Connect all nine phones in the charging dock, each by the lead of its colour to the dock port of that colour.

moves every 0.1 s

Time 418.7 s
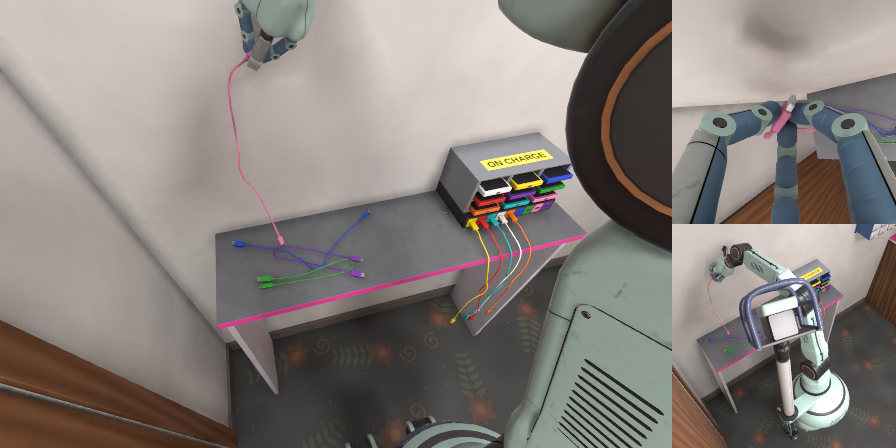C550 R467548379447573543561568459006t500489647i509507647m492508647e537513275 E485550

hold
hold
hold
hold
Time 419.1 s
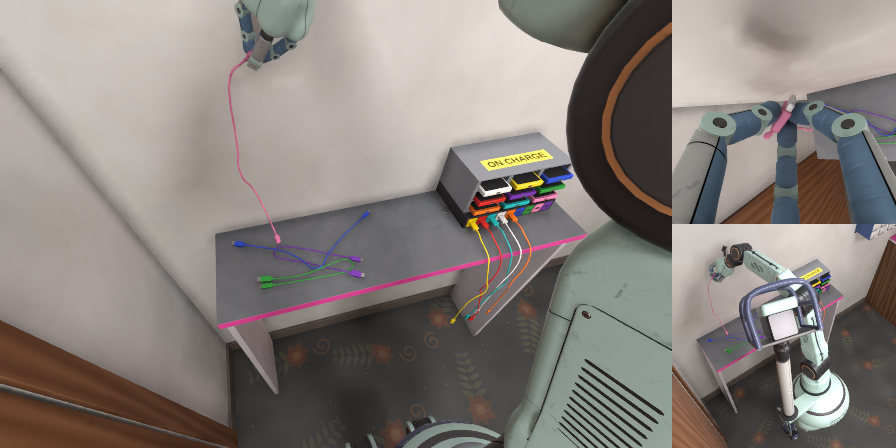C550 R467548379447573543561568460006t500489647i509507647m492508647e538513275 E485550

hold
hold
hold
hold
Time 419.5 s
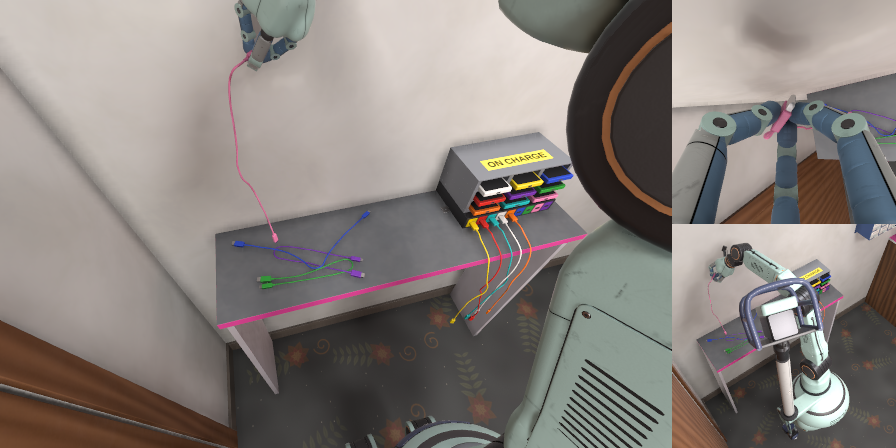C550 R467548379447573543561568460006t500489647i509507647m492508647e538513275 E485550

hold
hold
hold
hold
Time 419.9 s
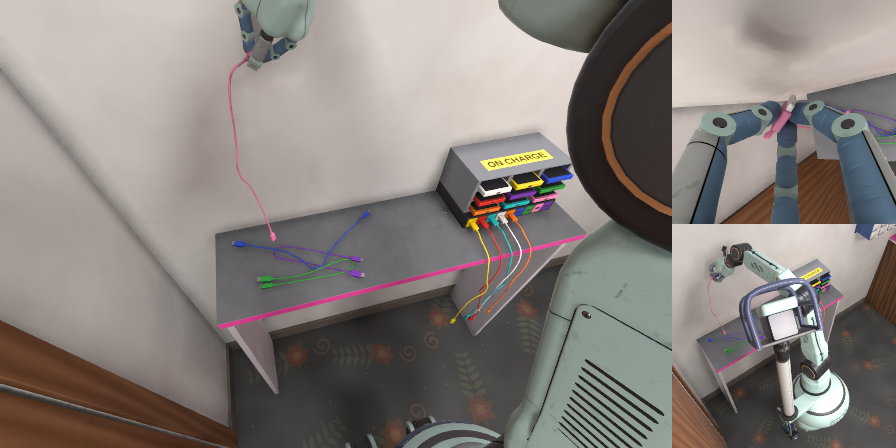C550 R467548379447573543561568460006t500489647i509507647m492508647e538513275 E485550

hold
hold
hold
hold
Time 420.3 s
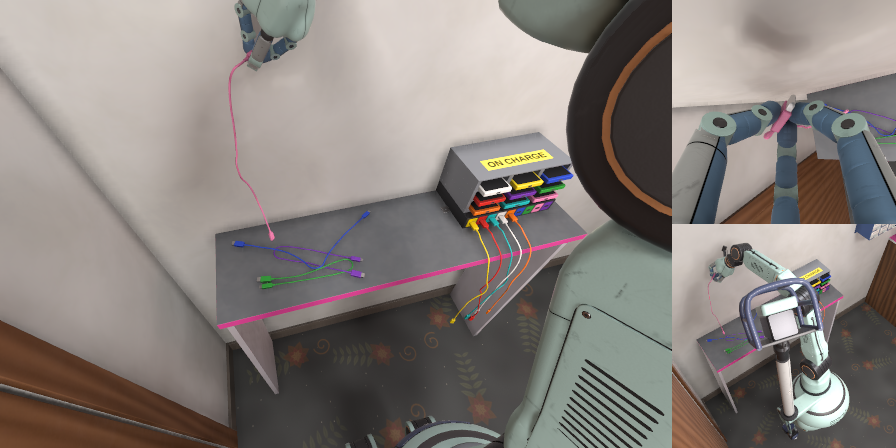C550 R467548379447573543561568460006t500489647i509507647m492508647e538513275 E485550

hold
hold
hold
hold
